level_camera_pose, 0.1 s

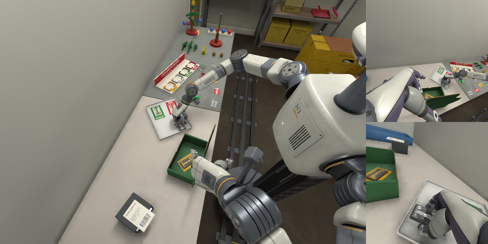R 4 889 626, 15 94 -31, -90 0 -44, 27, tips 15 18 124, 15 75 125, 7 43 71, -10 40 63, -21 39 56. L 93 479 218, 29 69 66, 94 -10 -32, 72, tips 15 12 123, 15 -106 124, 6 -43 74, -10 -40 66, -22 -39 60. Base. Camera 909, 2 81 59, 100 -2 0
R501722406515594469410500456027t500500500i500500500m500500500r500500500l500500500 L523620304529569566594490468072t500500500i500500500m500500500r500500500l500500500 B500500500

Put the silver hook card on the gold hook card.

R501722406515594469410500456012t501513498i501489498m500500498r500500498l501501498 L523620304529569566594490468071
